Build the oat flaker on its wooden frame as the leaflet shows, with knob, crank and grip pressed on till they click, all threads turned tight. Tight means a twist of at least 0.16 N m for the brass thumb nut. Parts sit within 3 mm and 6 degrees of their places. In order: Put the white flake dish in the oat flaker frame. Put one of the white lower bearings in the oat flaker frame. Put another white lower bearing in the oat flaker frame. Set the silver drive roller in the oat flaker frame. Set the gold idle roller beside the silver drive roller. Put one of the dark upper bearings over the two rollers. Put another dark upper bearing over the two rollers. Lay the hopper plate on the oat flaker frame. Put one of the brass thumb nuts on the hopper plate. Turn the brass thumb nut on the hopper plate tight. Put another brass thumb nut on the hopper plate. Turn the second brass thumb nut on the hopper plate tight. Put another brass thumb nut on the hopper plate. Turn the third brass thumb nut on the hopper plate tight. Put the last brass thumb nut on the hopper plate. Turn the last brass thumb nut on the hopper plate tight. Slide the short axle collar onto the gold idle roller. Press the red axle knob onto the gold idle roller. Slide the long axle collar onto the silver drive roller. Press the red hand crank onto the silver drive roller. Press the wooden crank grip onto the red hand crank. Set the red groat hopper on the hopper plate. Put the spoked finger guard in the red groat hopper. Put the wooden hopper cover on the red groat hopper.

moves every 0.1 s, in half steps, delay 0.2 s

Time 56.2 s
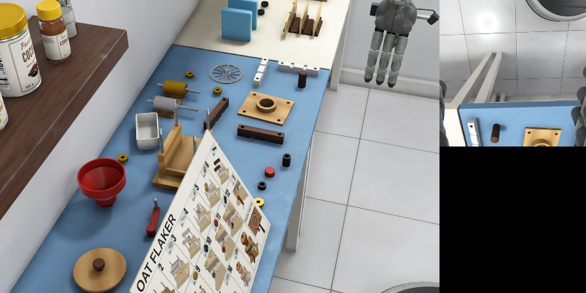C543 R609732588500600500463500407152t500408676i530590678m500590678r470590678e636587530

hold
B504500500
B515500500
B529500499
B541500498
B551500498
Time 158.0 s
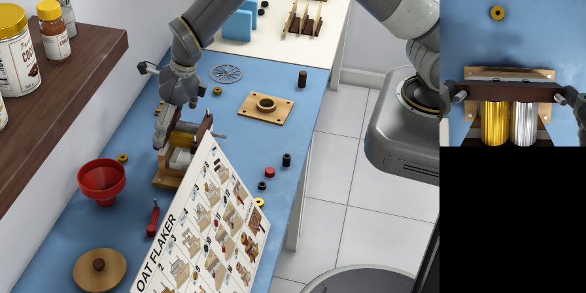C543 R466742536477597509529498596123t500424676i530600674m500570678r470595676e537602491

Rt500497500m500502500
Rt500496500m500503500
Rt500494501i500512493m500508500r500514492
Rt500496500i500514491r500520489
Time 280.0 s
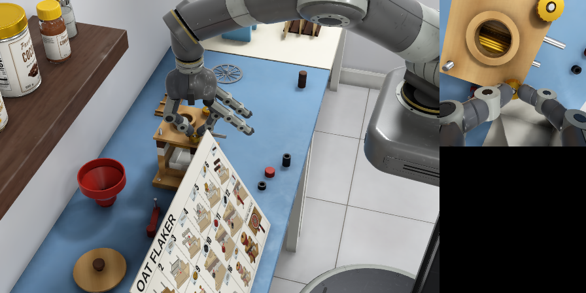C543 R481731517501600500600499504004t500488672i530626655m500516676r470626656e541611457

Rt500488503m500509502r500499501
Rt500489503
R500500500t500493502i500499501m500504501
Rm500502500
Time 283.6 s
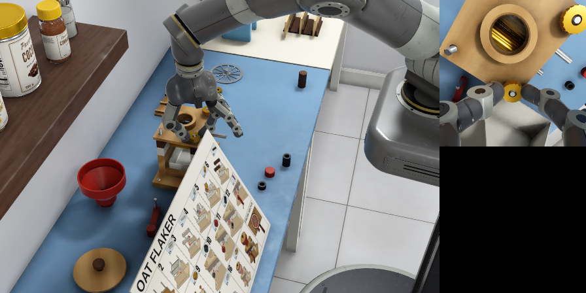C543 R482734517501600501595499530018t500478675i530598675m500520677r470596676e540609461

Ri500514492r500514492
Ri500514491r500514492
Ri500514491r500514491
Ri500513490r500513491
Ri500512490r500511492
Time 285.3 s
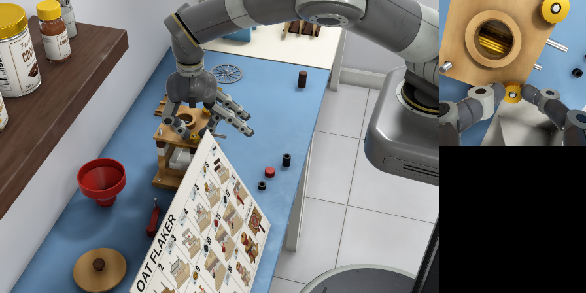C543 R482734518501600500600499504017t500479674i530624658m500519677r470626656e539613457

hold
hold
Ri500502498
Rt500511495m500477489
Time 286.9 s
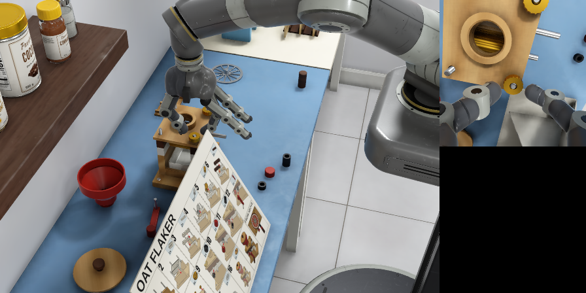C543 R482730517502600500599498488029t500473675i530622659m500526678r470625656e540613455

Rt500499500m500501500
Rt500499500
hold
hold
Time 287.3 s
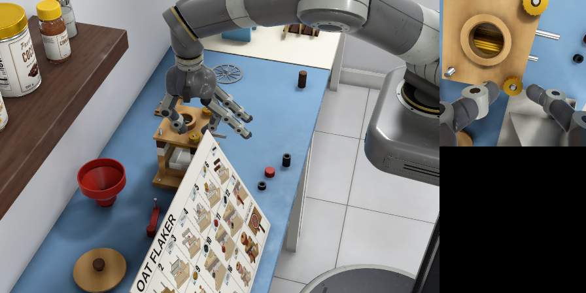C543 R482730517502600500599498488032t500471676i530622659m500527678r470625656e540613455

R500500500500454500500
R500502500500414500500
R501514502500438500500
R500526500500478500500
R499522498
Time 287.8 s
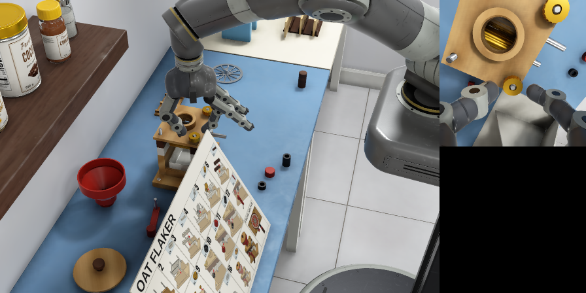C543 R482731517501600500596499526033t500471676i530622659m500527678r470625656e541608460

hold
R503500501500502500500
hold
Rt500504500i500503497m500496500
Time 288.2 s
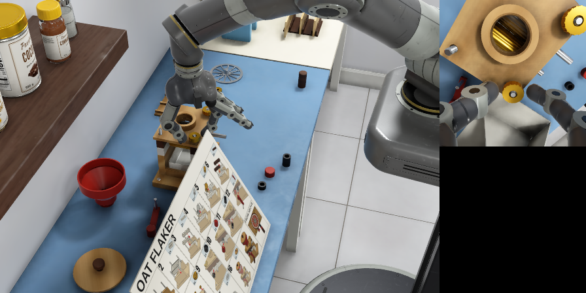C543 R482734517502600500595498530033t500471676i530622659m500527678r470625656e540609461

Rt500505500m500495500
Rm500495500
Rt500505500i500503497m500495500
Rt500500501m500495500
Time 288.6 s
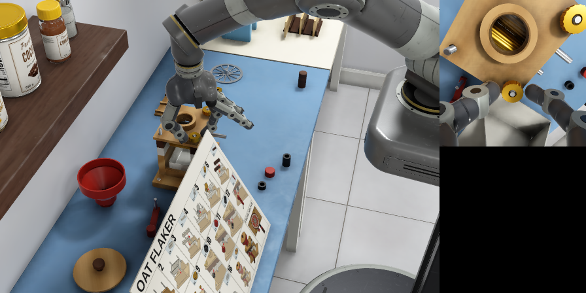C543 R482734517502600500595498530026t500474676i530622660m500523678r470625656e540610460

Rt500501500m500499500
Rt500509497i500502498m500486495r500496503
Rt500519492i500498501m500473487r500493506
Rt500525489i500495504m500464482r500493506
Ri500493505m500466482r500492506
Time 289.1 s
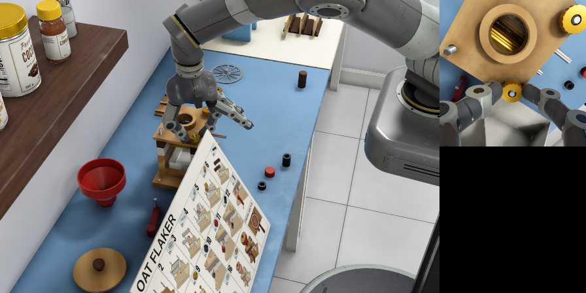C543 R482734517502600500595498530020t500477676i530619662m500520678r470622659e540610461

R500498500i500495504m500465482r500492506
Rt500524490i500497502r500492506
Rr500492505
Ri500500499r500492505
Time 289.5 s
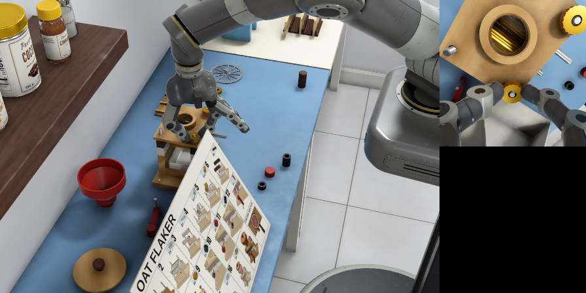C543 R482734517502600500595498530018t500478675i530608670m500519677r470612667e540610461

Ri500501499r500492505
Rr500492505
R501496497r500492504
hold
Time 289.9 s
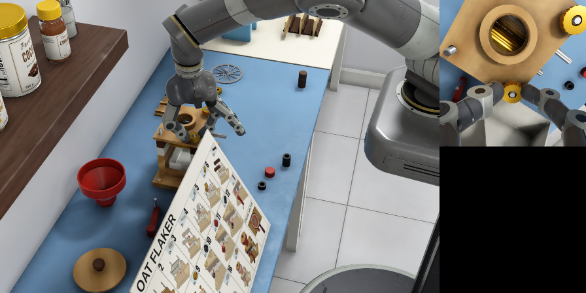C543 R482734517502600500595498530018t500478675i530603673m500519677r470603673e540610461

hold
Ri500506496r500509495
Rr500514492
Rr500514492
Ri500506496r500514491
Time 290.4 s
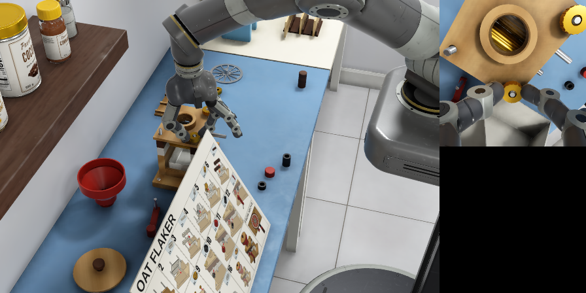C543 R482734517502600501595498530018t500478675i530604673m500519677r470602673e540610460

Rr500513490
Ri500506496r500513490
Ri500506496r500509492
hold
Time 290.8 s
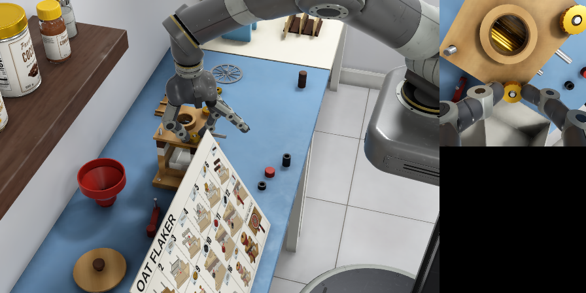C543 R482734517502600501595498530018t500478675i530607671m500519677r470619662e540610460

hold
R501496497500526500500
R501496497500550500500
R501496497500538500500
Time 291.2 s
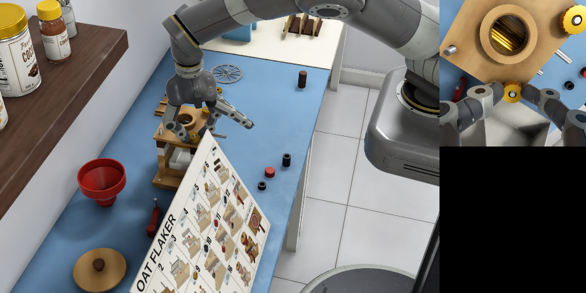C543 R482734517502600500596498527018t500478675i530612668m500519677r470626655e540611459

hold
hold
R500498493498520501500
R500498493498538501500
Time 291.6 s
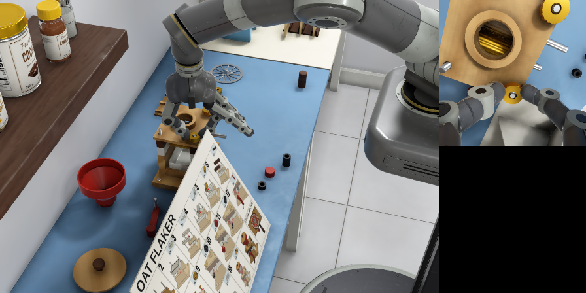C543 R482734518502600501600498506017t500479675i530612668m500519677r470626655e539612458

R500498493500528500500
hold
hold
R497498492497522499500
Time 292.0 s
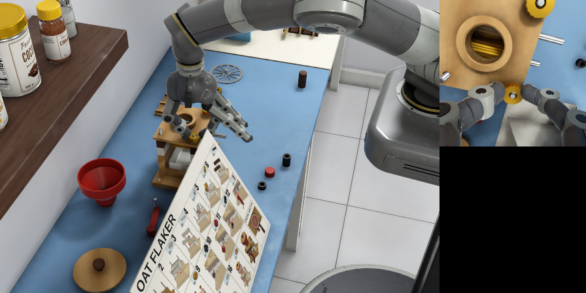C543 R482734518501600501599499490017t500479675i530612668m500519677r470626655e539614455

R497498492499538498500
R498498489499528498500
hold
hold
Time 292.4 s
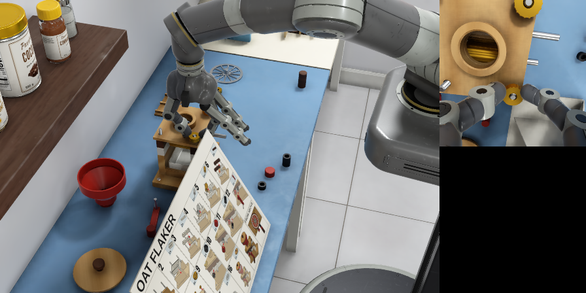C543 R482734519502600501596498473015t500481674i530612668m500519677r470626655e538617454

Rt500515494i500504497m500473488
R496500486t500505498i500501499m500491497
Rt500499500i500499501m500501500
Rt500498500m500502500
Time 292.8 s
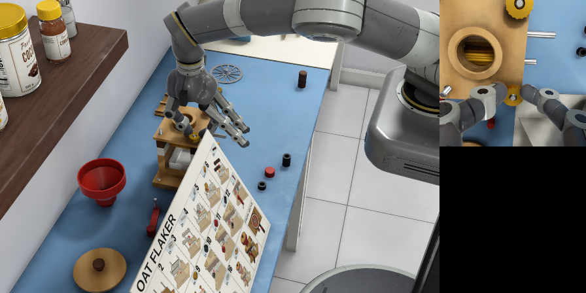C543 R482734519502600501596498472014t500481674i530614666m500519677r470626655e538617454

Rt500497500m500502500
Rt500496500m500502499
Rt500494500i500506495m500504499r500499501
Rt500493501i500509493m500504500
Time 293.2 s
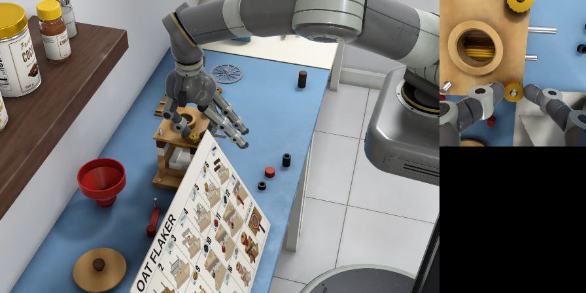C543 R482734517502600500596498472023t500477675i530612668m500523678r470626655e539617453

Rt500495501i500509492
R501500502i500507494r500499501
Ri500504496
Ri500505496
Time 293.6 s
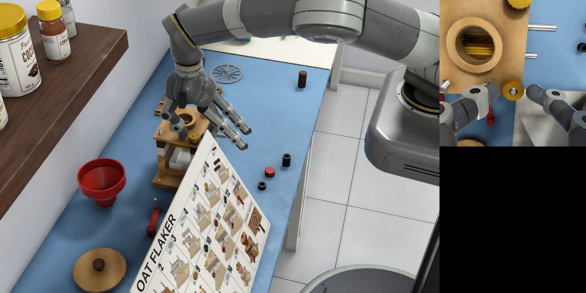C543 R482734517502600500596498472032t500471675i530620661m500527678r470625656e538617453

R500498500
R500496500i500505496
R500494500
R500494500
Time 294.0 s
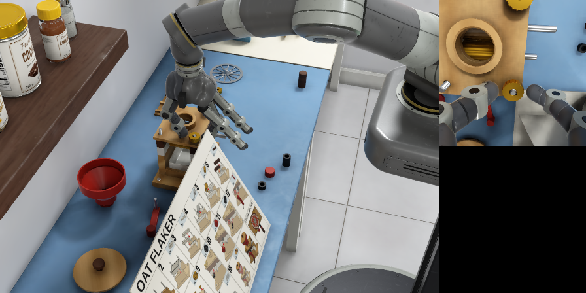C543 R482734517502600500596498472033t500471676i530623659m500527678r470625657e539616453

hold
Ri500502498
hold
hold
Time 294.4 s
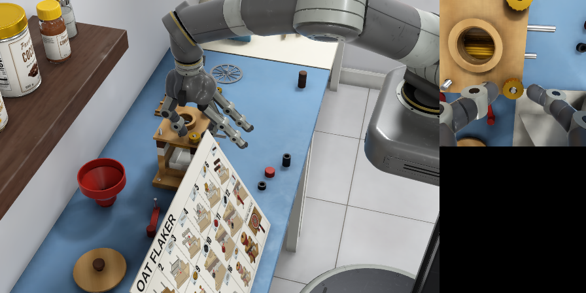C543 R482733517502600500596498472033t500471676i530623659m500527678r470625657e539616453

hold
hold
R500502500
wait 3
R501500502500468500500
R501500502500434500500
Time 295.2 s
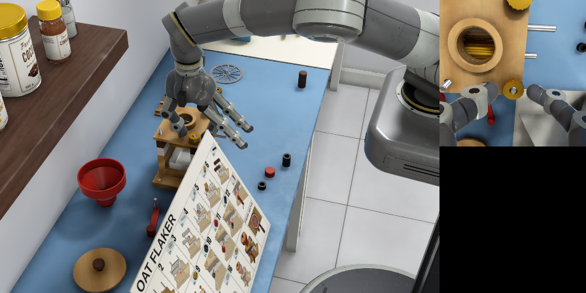C543 R482733517502600500596498472033t500471676i530623659m500527678r470625657e539616453

R500498500498424501500
R500500500498428501500
R500502500500456500500
R500506500
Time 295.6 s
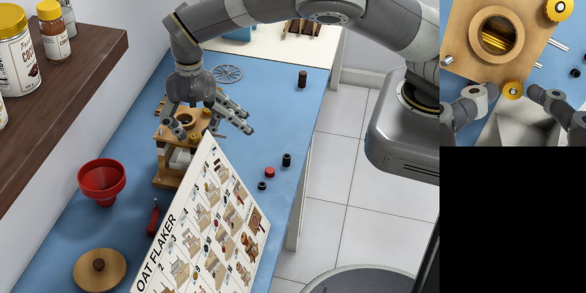C543 R482733517502600500597498524033t500471676i530623659m500527678r470625657e540609460

hold
hold
hold
Rt500504500i500502498m500495500
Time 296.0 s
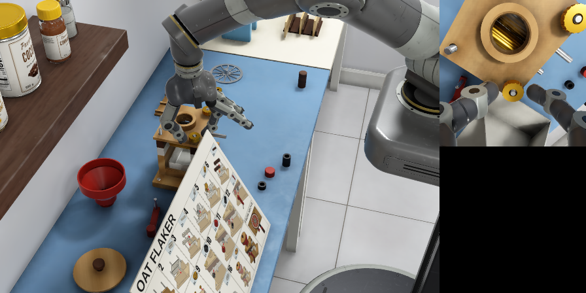C543 R482734517502600500595498530033t500471676i530623659m500527678r470625657e540609461

hold
Rt500504500m500495500
Rt500504500m500495500
Rt500504500m500495500
Rt500504500m500500499
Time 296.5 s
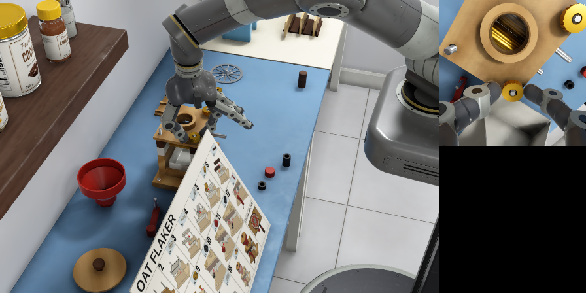C543 R482734517502600500596498530023t500475676i530622660m500522678r470625657e540609461

Rt500504499i500502498m500492497r500499501
Rt500513495i500499501m500478491r500494505
Rt500521491i500495504m500466484r500493506
Rt500523490i500493506m500464482r500492506
Rt500523490i500492506m500464482r500492506
Ri500492506r500492506
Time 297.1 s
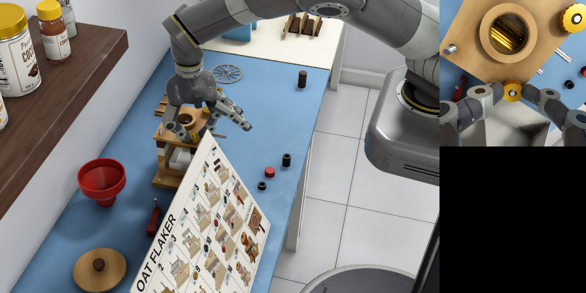C543 R482734517502600500596498530019t500478675i530617664m500520677r470618662e540609461

Ri500493505r500492505
Ri500494504r500492505
Ri500497502r500492505
Ri500508494r500513491
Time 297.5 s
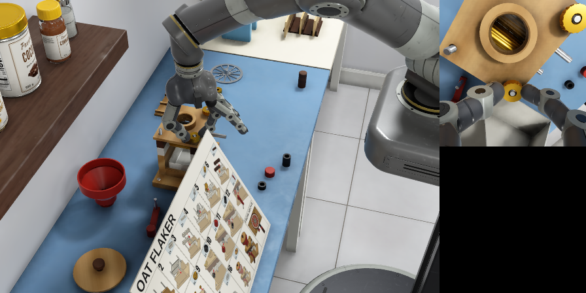C543 R482734517502600500596498530018t500478675i530608670m500520677r470608669e540609461

Rr500514491
Ri500509493r500513490
Ri500509492r500510492
Ri500510492r500505496
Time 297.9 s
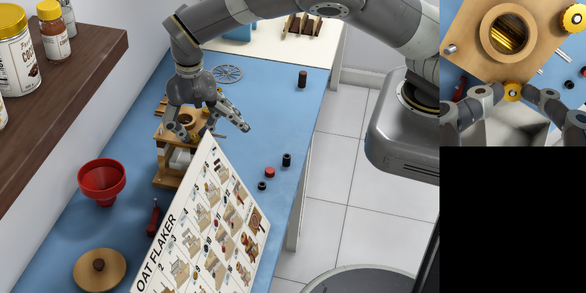C543 R482734517502600500596498530018t500478675i530616665m500520677r470620661e540609461

Ri500509493
Rr500505495
hold
hold
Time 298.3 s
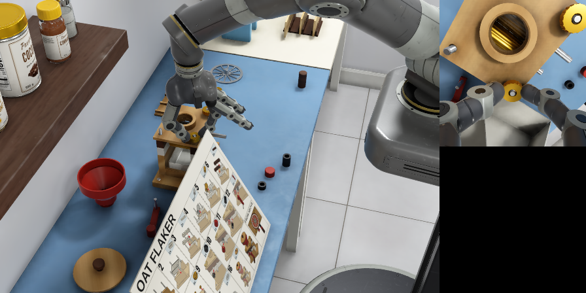C543 R482734517502600500596498530018t500478675i530626656m500520677r470625657e540609461

hold
R500500500500526500500
R500500500500550500500
R500500500500536500500
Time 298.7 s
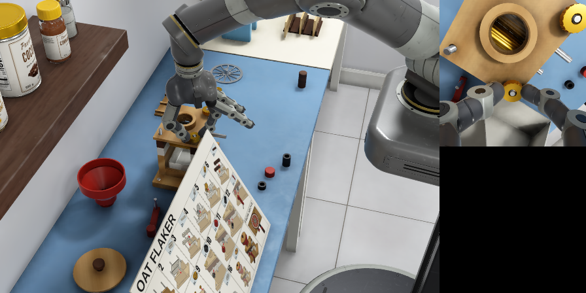C543 R482734517502600500598498522018t500478675i530625657m500520677r470627654e540610460

R501500497500512500500
hold
hold
R500500496500534500500
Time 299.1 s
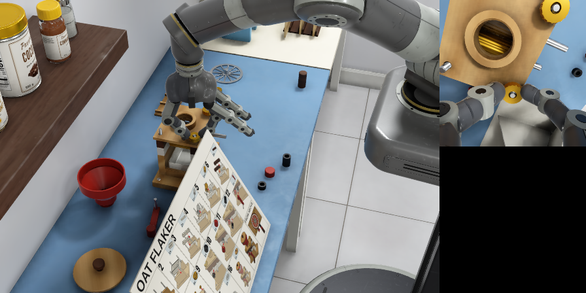C543 R482734518502600500600498506017t500479675i530625657m500519677r470627654e539612458

R500500496500560500500
R499502491499544498500
R498502489497516499500
hold
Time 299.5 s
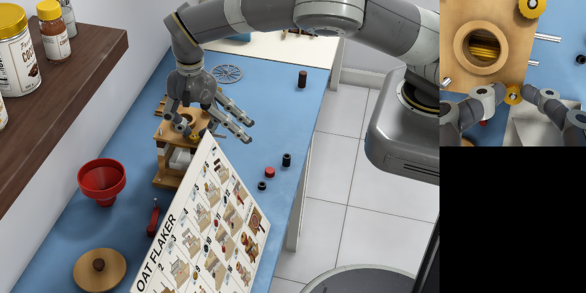C543 R482733519502600501597498477013t500482674i530625657m500518677r470627654e538615455

hold
R493502485t500510496i500502498m500476489r500499501
R494494487t500503499i500501499m500492497r500500501
R494488487t500499500i500501500m500501500e506498494
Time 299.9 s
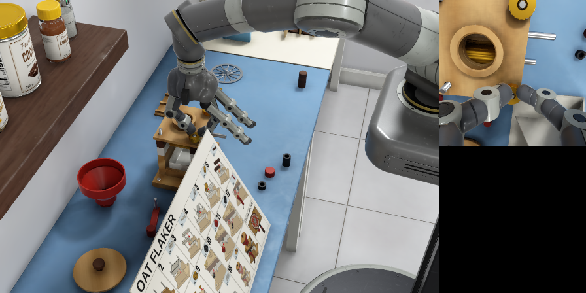C543 R483733519502600500597498476004t500487672i530625657m500514676r470627655e539615455

R494484490t500498500m500503500
R497488495t500496500m500504500r500500499
Rt500490502m500509501r500501499
Rt500489503i500499500m500509501r500501499
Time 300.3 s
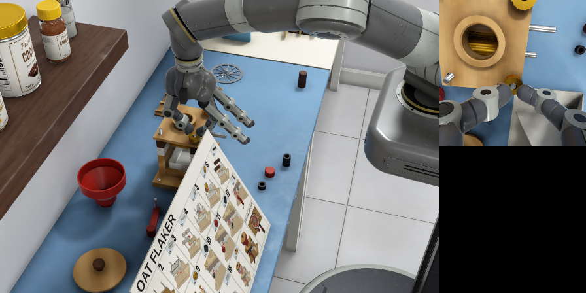C543 R481730517502600500597498477008t500486672i530625656m500516676r470626656e540614454

R501500502t500489503m500507501
Rm500504501r500500499
R500500500500484500500t500495502
R500500500500456500500t500497501i500501500m500502501r500502499
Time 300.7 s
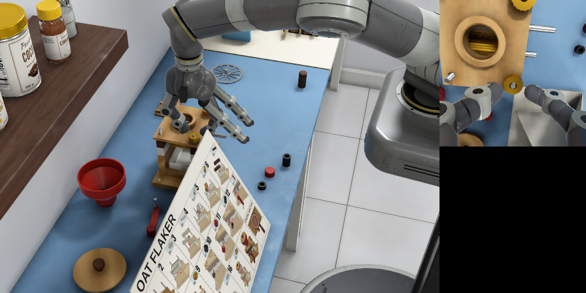C543 R482730517502600499597498477028t500474675i530624657m500525677r470624657e540614454

R500500500500436500500i500500501r500503497
R500500500500430500500i500500501m500501500r500503497
R500508500500446500500t500499500r500501499
R500522500500476500500
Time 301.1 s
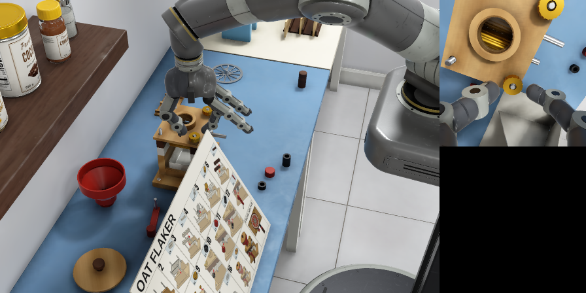C543 R482730517502600500598498519032t500472676i530625657m500527678r470624657e541609459

R500524500i500501499
R500512500
hold
hold
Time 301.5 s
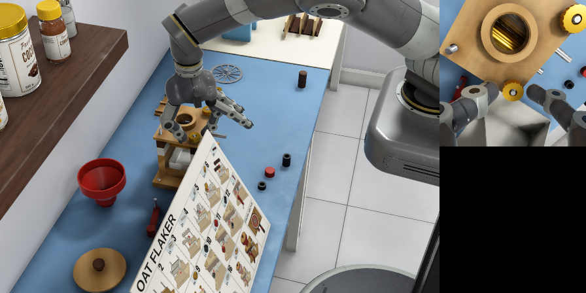C543 R482734517502600500595498530033t500471676i530623658m500527678r470625657e540610460

Rt500505500m500495500
hold
Rm500495500
Rt500505500m500495500
